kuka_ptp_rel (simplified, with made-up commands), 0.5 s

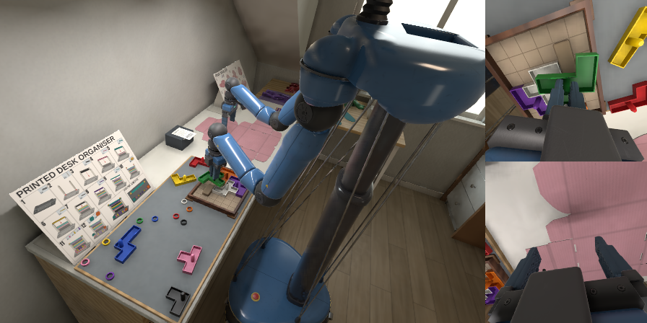R joints 16 23 86 0 -110 -16, 551 -352 139, 0 0 -100, 0 -100 0, 94. L joints -27 6 104 0 -110 90, 426 42 102, 0 0 -100, 89 -45 -1, 13. Torso joints 745. Base. Camera 51 830 869, 24 -75 -61, -91 -39 12

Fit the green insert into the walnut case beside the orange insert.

L: PTP_REL {A1 -1.56, A2 1.73, A3 -5.59, A4 0.01, A5 3.81, A6 13.54}
L: GRIP(0.0)
